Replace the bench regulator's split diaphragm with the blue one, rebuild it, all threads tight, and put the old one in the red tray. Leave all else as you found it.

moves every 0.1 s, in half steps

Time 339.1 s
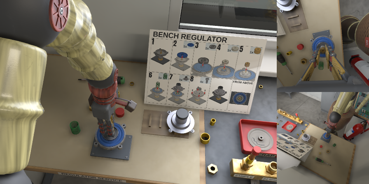C552 R477707369500600500464500407019e467548315

R501496498501612502500
R501498498501614502500
R502498499500614500500
R501498498498612501500
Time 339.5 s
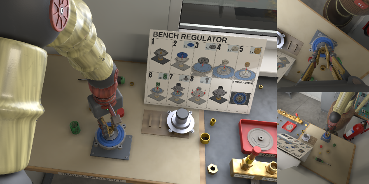C552 R477707369500600500408500460019e467548315

R501496498501612502500
R501496498501606502500
R501496498500570500500
hold
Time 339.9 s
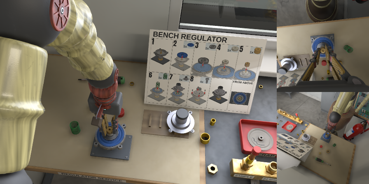C552 R477707369500600500402500518019e467548315

R501496498500506500500
hold
R501496498501502502512
hold
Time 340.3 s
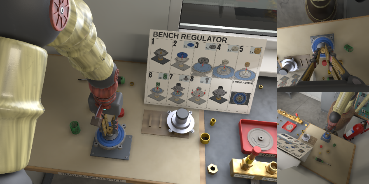C552 R477707369500600500402500519018e467548315

R501496498500500500500
hold
hold
hold
